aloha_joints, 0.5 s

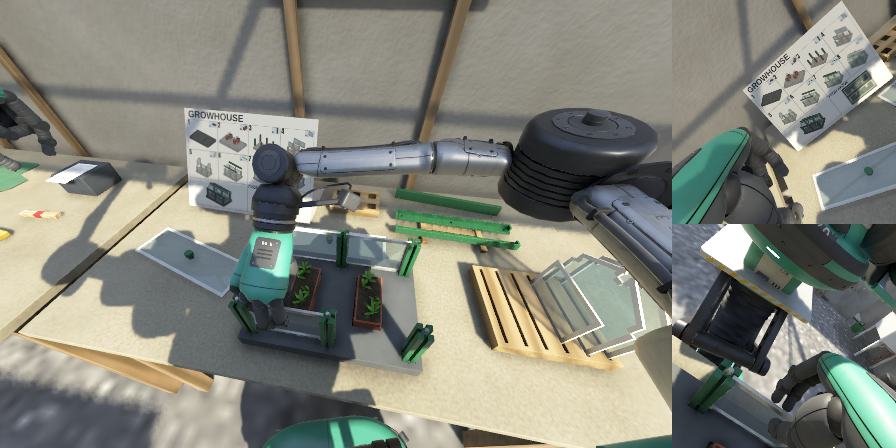R joints 102 16 -98 96 133 -81 -93, 315 58 140, -3 3 -100, -97 25 4, 13, tips 15 33 125, 24 61 125, 6 61 125, -10 42 59, -22 41 54. L joints 66 69 -21 87 82 -91 -11, 520 440 318, 0 0 -100, -94 34 0, 19, tips 15 -23 124, 15 -70 125, 7 -44 74, -10 -40 66, -21 -39 59. Torso joints 238. Base. Head -6 37. Camera 144 -8 493, 71 -8 -70, -10 -100 1
[1.148, 1.200, -0.359, 1.522, 1.436, -1.597, -0.196, 0.20, 0.015, -0.023, 0.124, 0.015, -0.070, 0.125, 0.007, -0.044, 0.074, -0.010, -0.040, 0.066, -0.021, -0.039, 0.059, 1.776, 0.284, -1.716, 1.674, 2.324, -1.410, -1.621, 0.14, 0.015, 0.033, 0.125, 0.024, 0.061, 0.125, 0.006, 0.061, 0.125, -0.010, 0.042, 0.059, -0.022, 0.041, 0.054, 0.238, 0.000, 0.000, 0.000, -0.099, 0.641]

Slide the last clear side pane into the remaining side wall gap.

[1.153, 1.199, -0.359, 1.525, 1.435, -1.601, -0.192, 0.20, 0.015, -0.023, 0.124, 0.015, -0.070, 0.125, 0.007, -0.044, 0.074, -0.010, -0.040, 0.066, -0.020, -0.039, 0.059, 1.829, 0.355, -1.693, 1.737, 2.356, -1.421, -1.584, 0.14, 0.015, 0.033, 0.125, 0.024, 0.061, 0.126, 0.006, 0.061, 0.125, -0.010, 0.041, 0.064, -0.022, 0.040, 0.058, 0.237, 0.000, 0.000, 0.000, -0.097, 0.641]
